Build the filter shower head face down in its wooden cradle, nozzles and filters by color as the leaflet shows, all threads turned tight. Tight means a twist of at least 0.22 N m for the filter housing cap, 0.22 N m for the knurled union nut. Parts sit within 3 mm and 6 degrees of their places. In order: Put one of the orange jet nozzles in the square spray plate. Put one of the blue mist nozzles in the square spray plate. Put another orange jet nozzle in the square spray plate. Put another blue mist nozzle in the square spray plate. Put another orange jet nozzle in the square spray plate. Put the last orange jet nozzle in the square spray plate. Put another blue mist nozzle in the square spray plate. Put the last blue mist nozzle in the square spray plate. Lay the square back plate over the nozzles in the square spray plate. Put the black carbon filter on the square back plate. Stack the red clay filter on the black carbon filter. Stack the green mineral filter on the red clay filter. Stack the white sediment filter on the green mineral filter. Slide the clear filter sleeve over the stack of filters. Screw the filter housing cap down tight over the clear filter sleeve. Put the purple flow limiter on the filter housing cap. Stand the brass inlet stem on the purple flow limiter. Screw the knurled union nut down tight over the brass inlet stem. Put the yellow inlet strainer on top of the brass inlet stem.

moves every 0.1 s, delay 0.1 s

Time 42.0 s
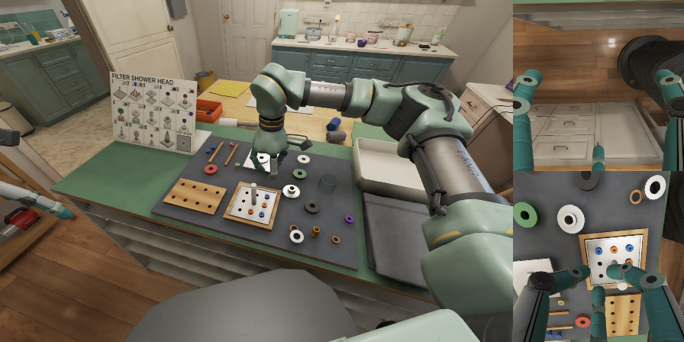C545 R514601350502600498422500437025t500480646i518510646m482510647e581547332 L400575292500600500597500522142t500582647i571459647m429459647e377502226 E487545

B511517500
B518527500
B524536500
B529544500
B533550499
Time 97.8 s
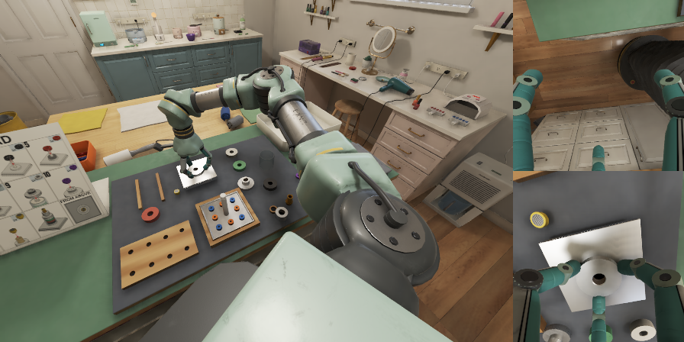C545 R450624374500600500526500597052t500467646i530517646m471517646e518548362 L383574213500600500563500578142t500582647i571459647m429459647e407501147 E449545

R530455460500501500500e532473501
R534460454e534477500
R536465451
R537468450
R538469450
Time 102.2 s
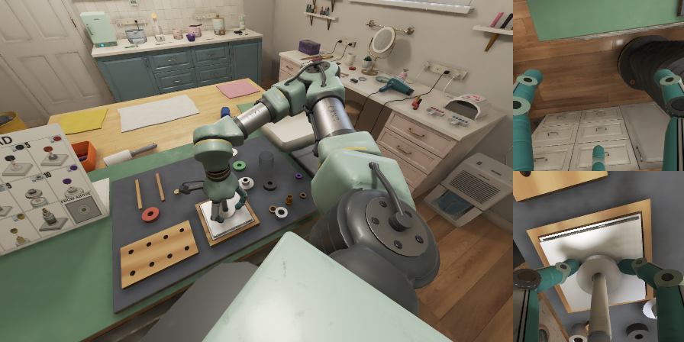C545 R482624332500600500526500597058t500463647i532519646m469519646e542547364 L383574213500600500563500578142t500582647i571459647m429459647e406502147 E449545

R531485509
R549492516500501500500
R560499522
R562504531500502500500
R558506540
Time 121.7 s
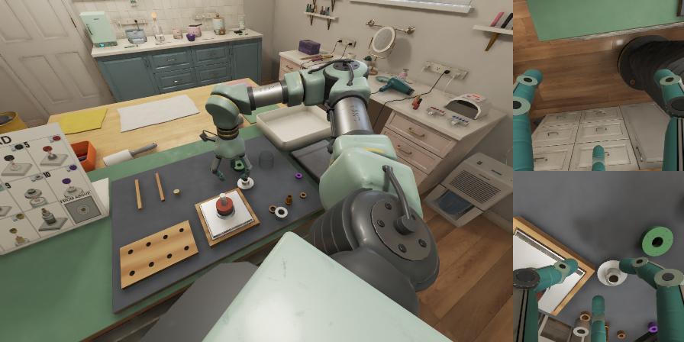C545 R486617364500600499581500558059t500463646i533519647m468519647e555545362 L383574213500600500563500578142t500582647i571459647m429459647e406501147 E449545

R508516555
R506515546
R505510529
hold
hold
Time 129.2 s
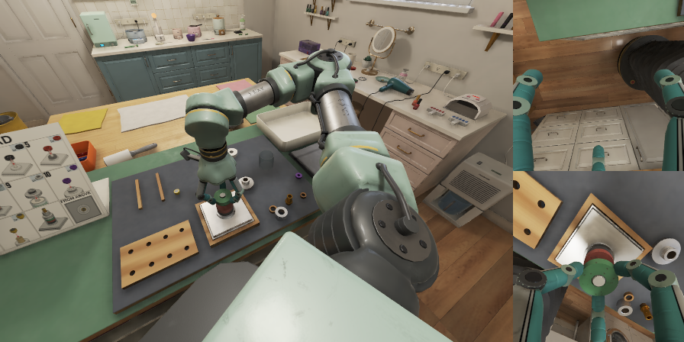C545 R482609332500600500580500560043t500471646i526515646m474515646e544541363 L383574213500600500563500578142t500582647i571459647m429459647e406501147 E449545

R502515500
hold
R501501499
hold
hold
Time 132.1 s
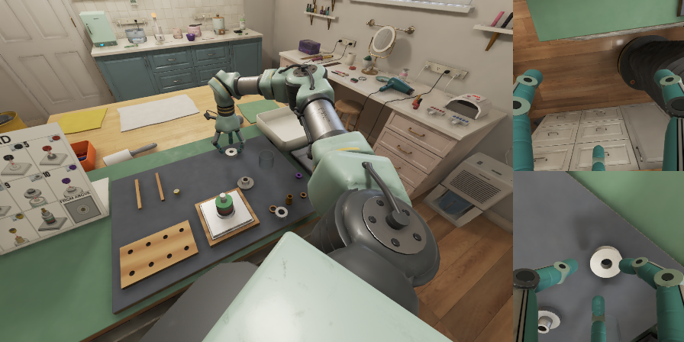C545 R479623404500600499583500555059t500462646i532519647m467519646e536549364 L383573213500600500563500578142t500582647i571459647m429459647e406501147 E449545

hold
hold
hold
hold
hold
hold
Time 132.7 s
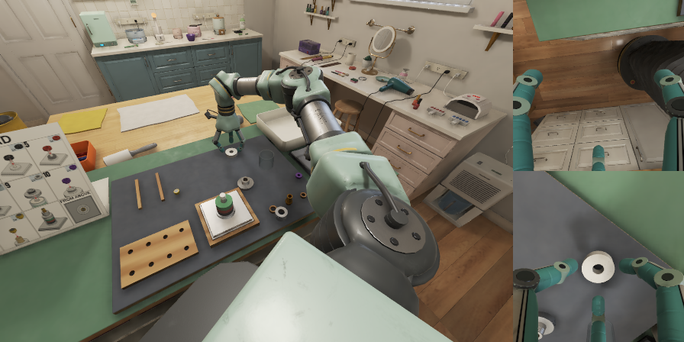C545 R478624407500600500584500555059t500462646i532519647m467519646e533550364 L383573213500600500563500578142t500582647i571459647m429459647e406501147 E449545

hold
hold
R501508498
R501517498
R501520498
R500515499
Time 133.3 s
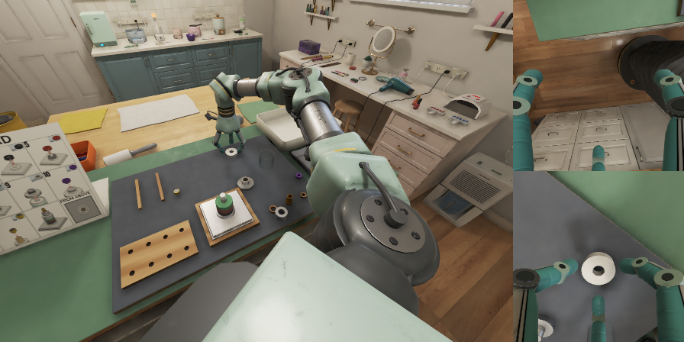C545 R478626406500600500584500555059t500462646i532519647m467519646e533551364 L383573213500600500563500578142t500582647i571459647m429459647e406501147 E449545

R501508499
hold
hold
hold
hold
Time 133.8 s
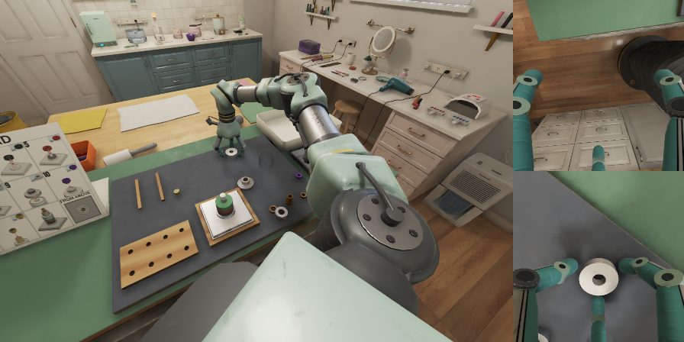C545 R478630406500600500584500555059t500462646i532519647m467519646e533553364 L383573213500600500563500578142t500582647i571459647m429459647e406501147 E449545

hold
Rt500505500i496497500m504498500
R501499499
Ri496498500m504498500
Rt500505500i496498500m504498500
R500499499i496498500m504498500
Rt500505500i496498500m504498500
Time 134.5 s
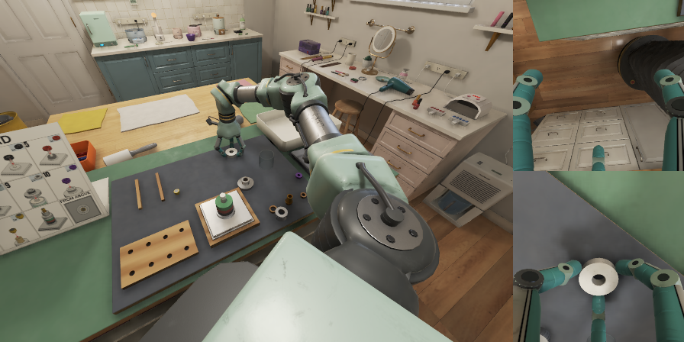C545 R478630406500600500584500555049t500468646i528516647m471517646e533553364 L383573213500600500563500578142t500582647i571459647m429459647e406501147 E449545

R500496499t500499500i499500500m504498500
R501491498t500503499i495497498m505497498
R501479494t500507497i490494496m510494496
R502466486t500512496i485491494m513492494
R502459470
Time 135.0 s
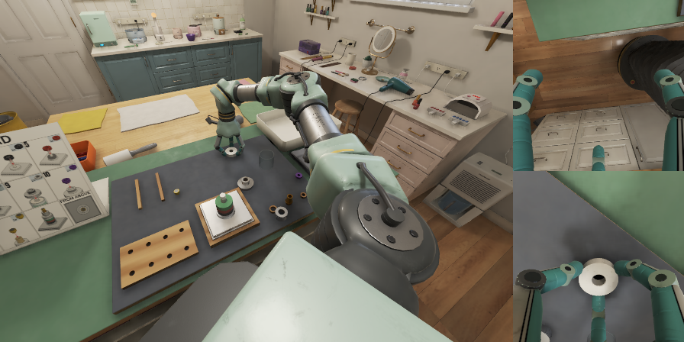C545 R478629406500600500584500555044t500470646i526515646m474515646e533552364 L383573213500600500563500578142t500582647i571459647m429459647e406501147 E449545

R502459454
R503465442499500500500
R503471435
R503476432i487493495
R503479431
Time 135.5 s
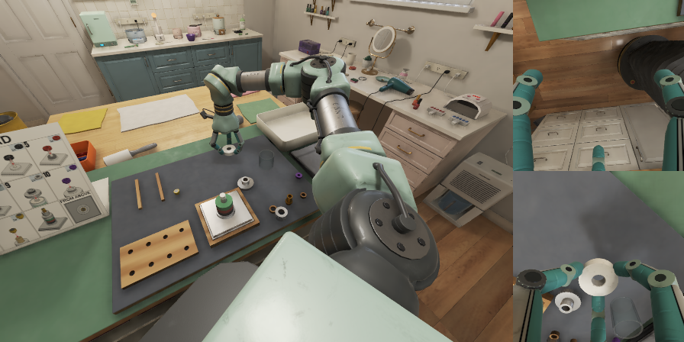C545 R479614389500600500584500555043t500471646i525514646m474515646e545544363 L383573213500600500563500578142t500582647i571459647m429459647e406501147 E449545

R503479431
R504480430e507488497
R503480430e501488498
R504480430
R503481431
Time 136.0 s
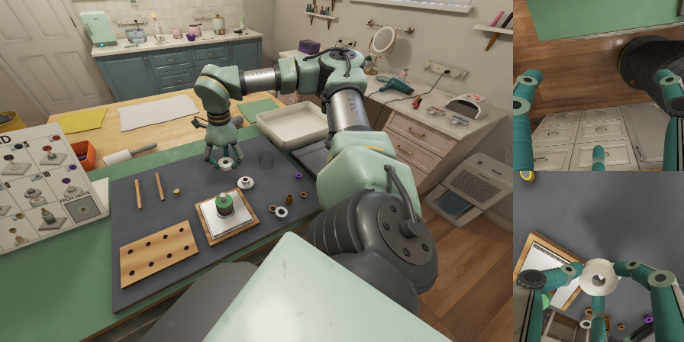C545 R480606361500600500584500555043t500471646i525515646m474515646e551540362 L383573213500600500563500578142t500582647i571459647m429459647e406501147 E449545

R503484433
R503492440
R503500452
R502504469
hold
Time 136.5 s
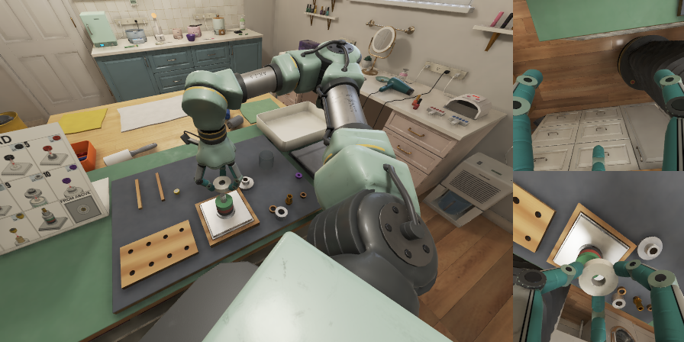C545 R481601335500600500584500555043t500471646i525515646m474515646e546537362 L383574213500600500563500578142t500582647i571459647m429459647e406501147 E449545

hold
Ri487492495m512493496
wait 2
R501499499
hold
R501502499
R501505500
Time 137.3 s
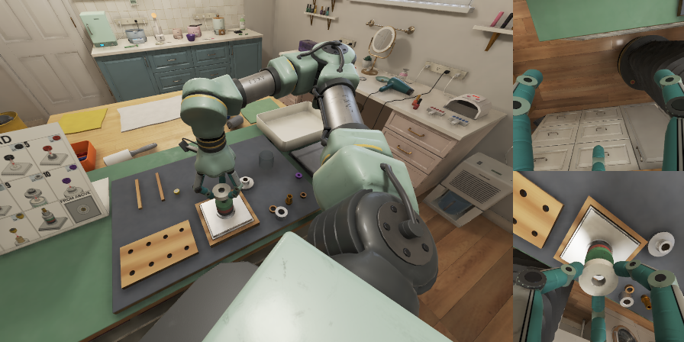C545 R482602332500600500584500555043t500471646i525514646m474515646e545537363 L383574213500600500563500578142t500582647i571459647m429459647e406501147 E449545

R502507500
R501508500
R501506499
hold
hold
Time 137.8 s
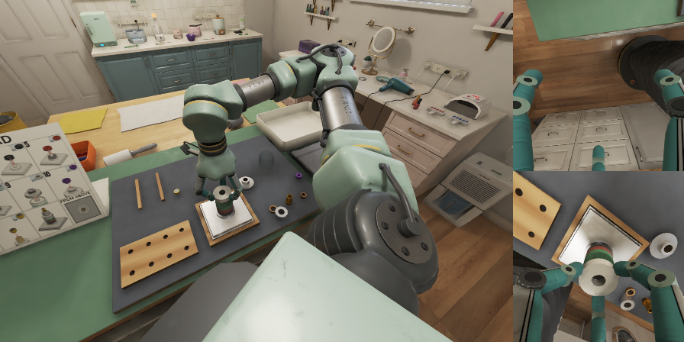C545 R482605332500600500584500555043t500471646i525514646m474515646e544539363 L383574213500600500563500578142t500582647i571459647m429459647e406501147 E449545

hold
hold
hold
R502499499i488491495m513493495
R502499500
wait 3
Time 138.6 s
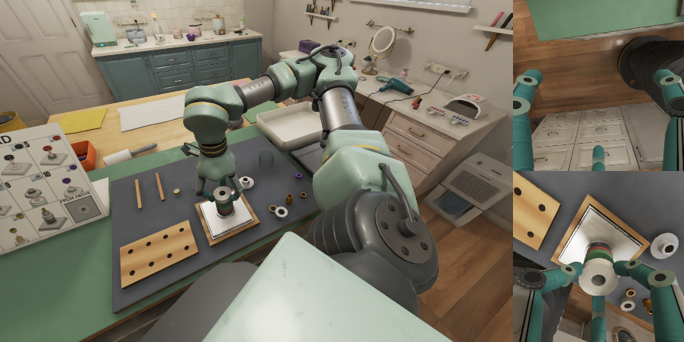C545 R482605332500600500584500555043t500471646i526514646m475515646e545539363 L383574213500600500563500578142t500582647i571459647m429459647e406501147 E449545

R501505499
R501511499
R501515499
R501514499
hold
hold
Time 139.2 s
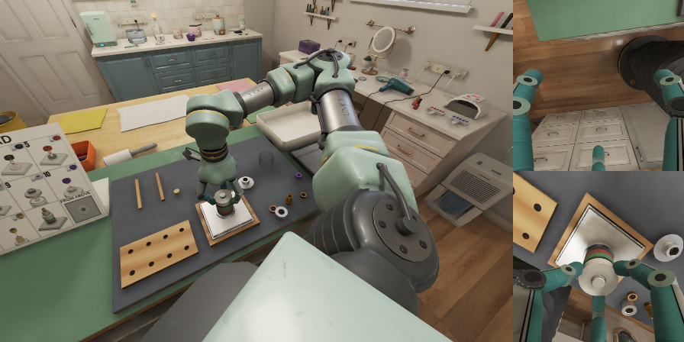C545 R482610332500600500584500555043t500471646i526514646m475515646e544541363 L383574213500600500563500578142t500582647i571459647m429459647e406501147 E449545

R502500499
hold
Ri487493495m511492496
hold
Rt500505498i493496498m506496498
R501499500t500501500i500499500m501500500
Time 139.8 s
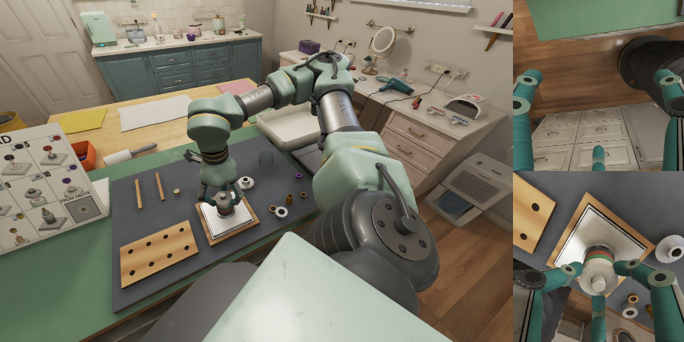C545 R482611332500600500584500555043t500471646i526514646m475514646e544542363 L383574213500600500563500578142t500582647i571459647m429459647e406501147 E449545

R501498500t500499500i501500500m499501500
R501497500t500498500i502501500m498502500
R501493499t500497500i503502500m497502500
R501488499t500492500i507505500m493504500
R503479503t500490500i508506500m492505500
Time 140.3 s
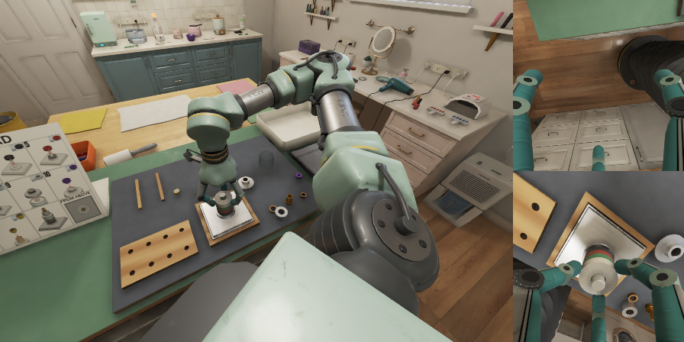C545 R482610332500600500584500555048t500468646i529515646m473516646e544542363 L383574213500600500563500578142t500582647i571459647m429459647e406501147 E449545

R506471509m493504500
R513470522500499500500t500496500
R523478537t500499500
R530491550500499500500
R535504557
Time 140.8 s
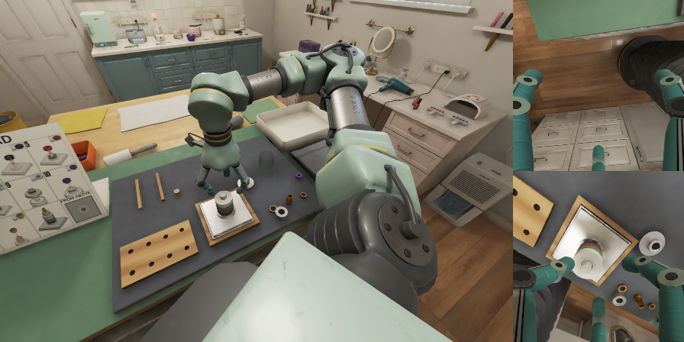C545 R485601338500600500583500555067t500458646i536520647m465521646e552538362 L383574213500600500563500578142t500582647i571459647m429459647e406501147 E449545

R535511559501499500500
R535514559501499500500
R535514559501498500500e531511490
R535515559
R535515558
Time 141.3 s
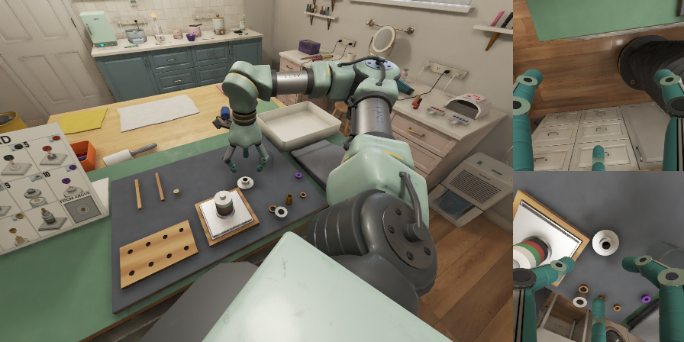C545 R498604361500600499583501556068t500458646i537521647m464521646e569544358 L383573213500600500563500578142t500582647i571459647m429459647e406501147 E449545

R534515558501499500500
R532515553
R528514547
R521511534501499500500
R513507519
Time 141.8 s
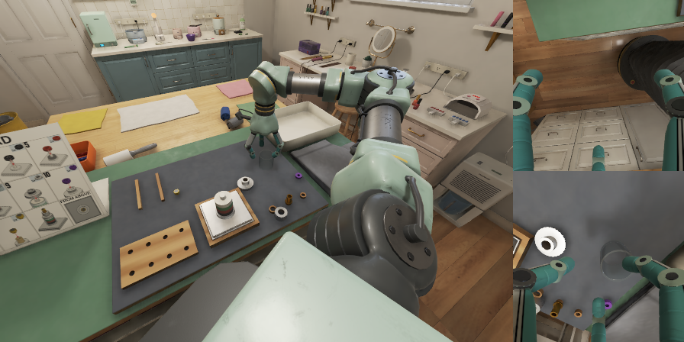C545 R511611385499600499582501558068t500458646i537521647m464521646e576548355 L383574213500600500563500578142t500582647i571459647m429459647e406501147 E449545

hold
hold
hold
hold
hold
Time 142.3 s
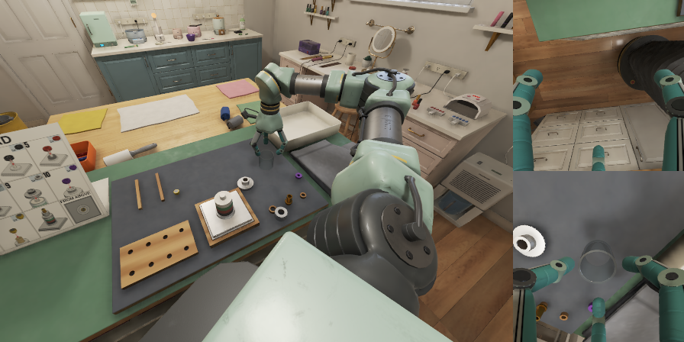C545 R515613390500600500581500558068t500458646i537521647m464521646e576549355 L383574213500600500563500578142t500582647i571459647m429459647e406501147 E449545

R500498499
R499498498
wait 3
R500498499
hold
hold
R500512499
R500523499
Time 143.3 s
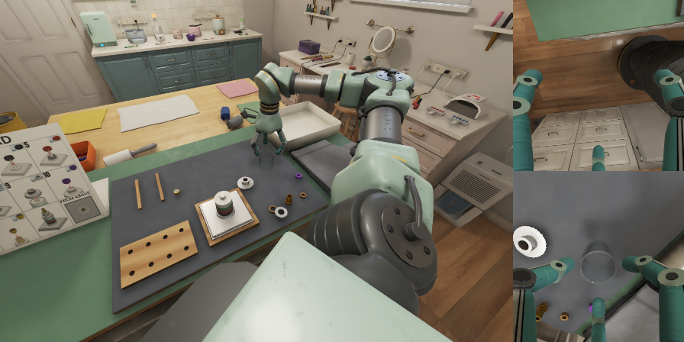C545 R514613390500600500581500558068t500458646i537521647m464521646e576549355 L383574213500600500563500578142t500582647i571459647m429459647e406501147 E449545

R500527499
R500519499
R500509499
R500503498500500500500
hold
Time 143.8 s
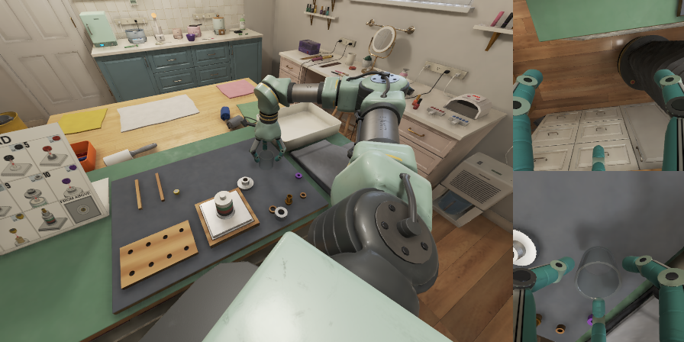C545 R514621390500600500581500558068t500458646i537521647m464521646e575550355 L383574213500600500563500578142t500582647i571459647m429459647e406501147 E449545

hold
hold
R501499499t500504500i496498500m503498500
Rt500505500m504497500
Ri496498500
R501499499t500505500i496498500m504498500
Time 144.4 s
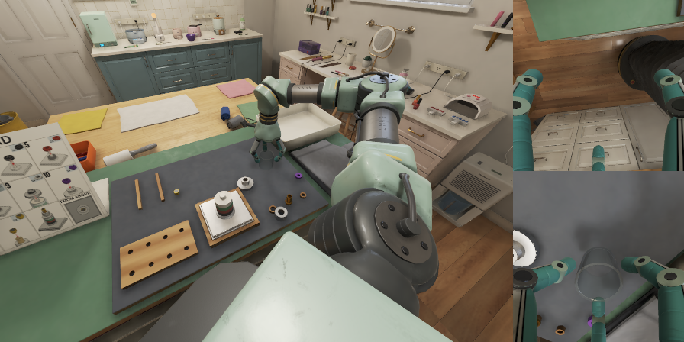C545 R514622390500600500581500558063t500461647i534519647m466520646e575551356 L383574213500600500563500578142t500582647i571459647m429459647e406501147 E449545

Rt500505500i496498500m504498500
Rt500505500i496498500m504498500
R500496499t500499500i496498500m499500500
R500491498t500504499i495497499m504497499
R498480495500499500500t500508498i490494497m510494497
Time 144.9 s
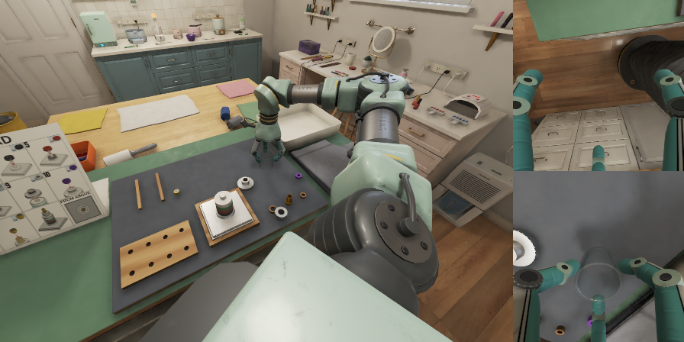C545 R514622390500600500581500558055t500465647i531518647m469518647e575551356 L383574213500600500563500578142t500582647i571459647m429459647e406501147 E449545

R495468490500497500500t500513496i487492495m516492495
R489461479500496500500i487492495m515492495
R482459467500495500500
R476464455500494500500
R472470449500493499500t500510497e486485505
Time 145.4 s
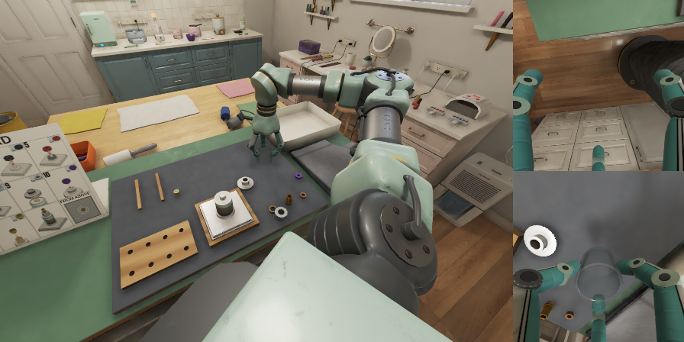C545 R511611384499600500579501561052t500466646i530517646m470518646e576548355 L383574213500600500563500578142t500582647i571459647m429459647e406501147 E449545

R471475446500493499500e483483506
R470478446500494500500
R470479446500494500500
R470479445499494500500
R470479445499494500500
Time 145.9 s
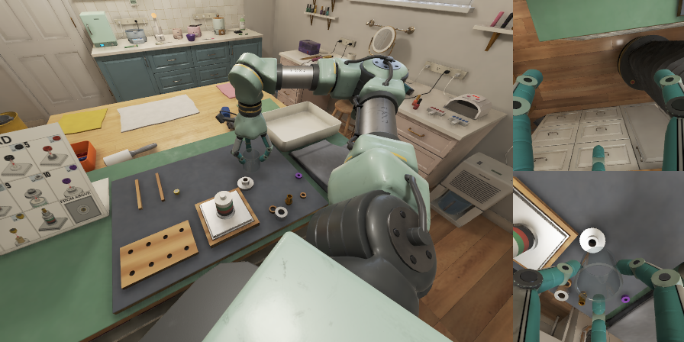C545 R499600364500600501573500568052t500466646i530517646m470518646e570542357 L383574213500600500563500578142t500582647i571459647m429459647e406501147 E449545

R471479445499494500500
R471481445499494500500
R471484446500493500500
R475492453500494500500e458484505
R480500462499495501500e464490503
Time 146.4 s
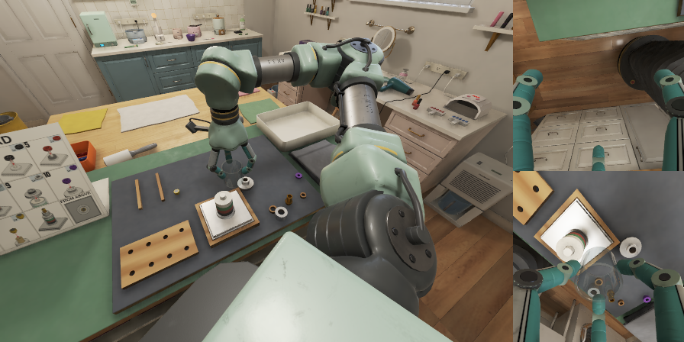C545 R487593341501600500567499574052t500466646i530517646m470518646e554535361 L383574213500600500563500578142t500582647i571459647m429459647e406501147 E449545

R488504476
hold
Ri486493495m513491495
hold
hold
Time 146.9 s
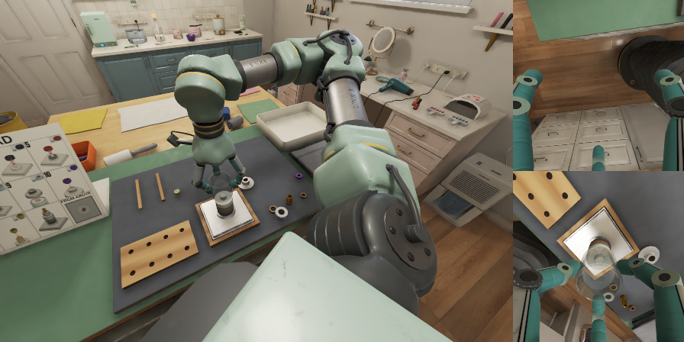C545 R482594332500600500564500577052t500466646i529517646m470517646e546533361 L383574213500600500563500578142t500582647i571459647m429459647e406502147 E449545

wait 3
R501499500
hold
hold
R502507500
R502515500501500500500
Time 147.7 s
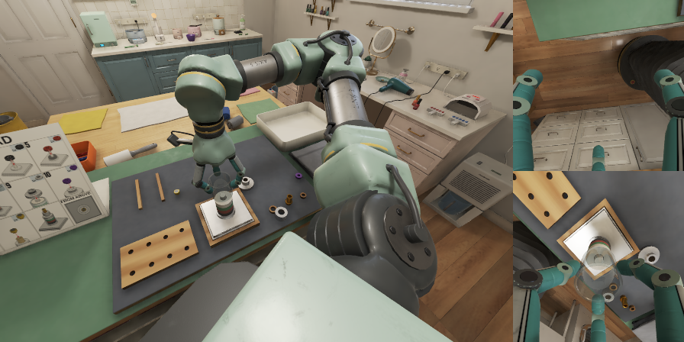C545 R482594332500600499564501577052t500466646i529517646m470517646e546533361 L383574213500600500563500578142t500582647i571459647m429459647e406502147 E449545

R502518500
R502515500
R501508500
hold
Ri488493496
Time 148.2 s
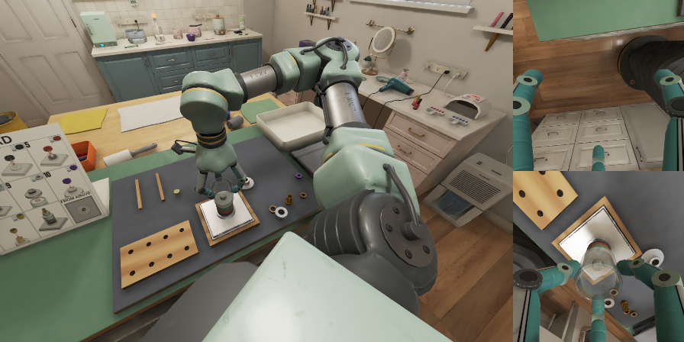C545 R482600332500600500563500577052t500466646i529517646m470517646e545536362 L383574213500600500563500578142t500582647i571459647m429459647e406502147 E449545

hold
hold
R501508499
R501517499
R501526499
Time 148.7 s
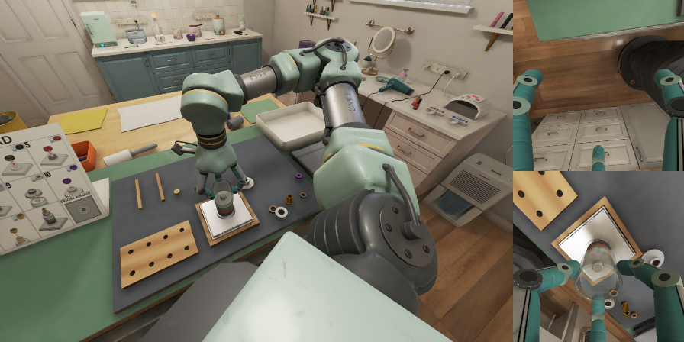C545 R482601332500600500564500577052t500466646i529517646m470517646e545536362 L383574213500600500563500578142t500582647i571459647m429459647e406502147 E449545

R501529499
R501527499
R501521499500500500500
R501512499
hold
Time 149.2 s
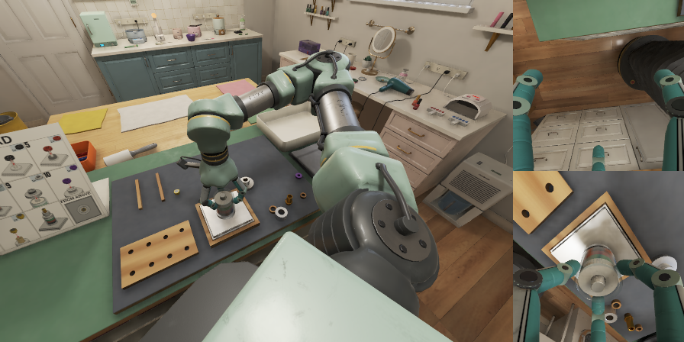C545 R482612332500600500564500577052t500466646i529517646m470517646e544542363 L383574213500600500563500578142t500582647i571459647m429459647e406502147 E449545

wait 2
Rt500505499i494496498m507496498
R501498500t500501500i499500500m500500501
Rt500498500i501501500m499501500
R501496500t500497500i502501500m498501500
R501491499t500496500i503502500m497502500
R502484500500499500500t500496500i504502500m496502500
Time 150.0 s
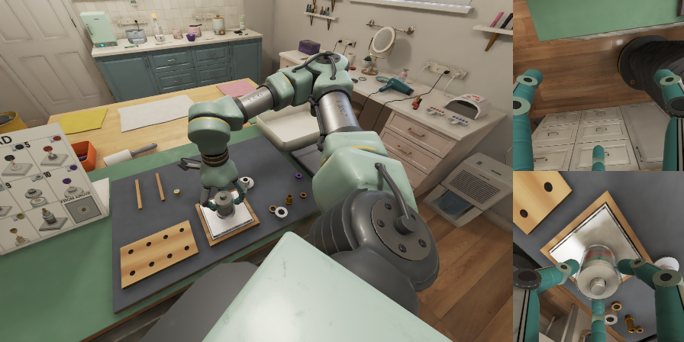C545 R482612332500600500564500577056t500464646i531518646m468518647e544542363 L383574213500600500563500578142t500582647i571459647m429459647e406502147 E449545

R503475504500493500500i504502500m497502500
R505470510500487500500t500498500
R509472521500481500500
R514480530500478500500t500499500
R517490537500477500500
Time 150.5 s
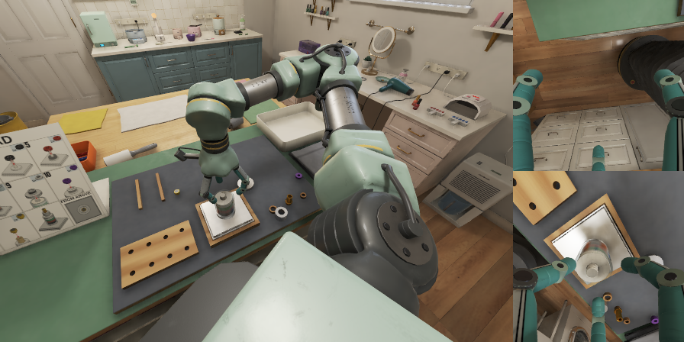C545 R483603335500600500554500584065t500460646i535520646m465520646e548538362 L383574213500600500563500578142t500582647i571459647m429459647e406502147 E449545

R518498540500477500500
R518505541500477500500
R518510540500477500500
R517515538500477500500
R516519535501477500500
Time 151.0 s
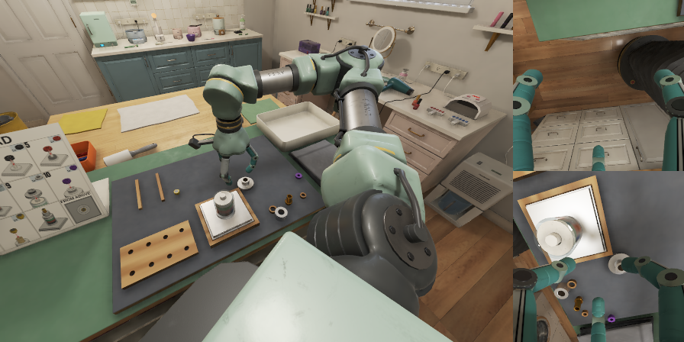C545 R490603351500600499525501597065t500459646i535520646m465520646e559540360 L383574213500600500563500578142t500582647i571459647m429459647e406502147 E449545

R514526531501477500500
R512532525501477500500
R508536517501478500500e500510501
R505535510501480500500e497508502
R503524505500486500500
